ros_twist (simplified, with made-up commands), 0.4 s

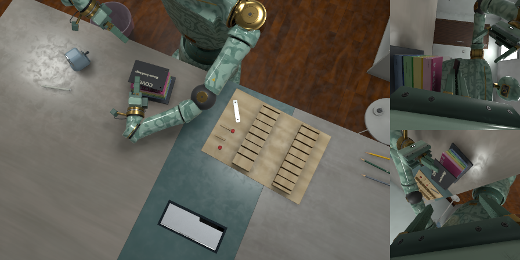R 402 -138 984, -13 63 -77, -29 -77 -58, 110. L 481 -20 873, -81 -58 -1, -8 10 99, 3. Base. Camera 749 483 1991, -20 -17 -96, -59 81 -2

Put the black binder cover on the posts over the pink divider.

right_twist: {linear: {x: 0.000, y: 0.000, z: 0.000}, angular: {x: 0.00, y: 0.00, z: 0.00}}
right_gripper: {position: 0.110}
left_twist: {linear: {x: -0.001, y: 0.001, z: -0.040}, angular: {x: 0.00, y: 0.00, z: 0.00}}
left_gripper: {position: 0.000}
cmd_vel: {linear: {x: 0.000, y: 0.000}, angular: {z: 0.000}}
